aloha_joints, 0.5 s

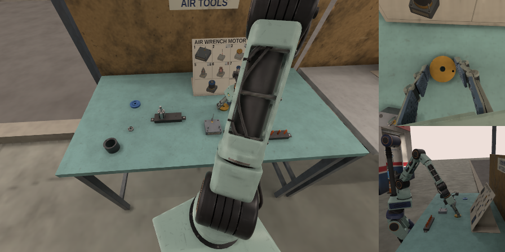R joints 42 36 -5 109 54 26 88, 477 -343 26, 44 -1 -90, -2 -100 0, 57. Torso joints 344. Camera -11 102 624, 57 -27 -78, -43 -90 0
[0.741, 0.622, -0.087, 1.897, 0.939, 0.459, 1.540, 0.41, 0.344]

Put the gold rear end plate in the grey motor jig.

[0.703, 0.546, -0.143, 1.891, 0.857, 0.553, 1.599, 0.33, 0.344]
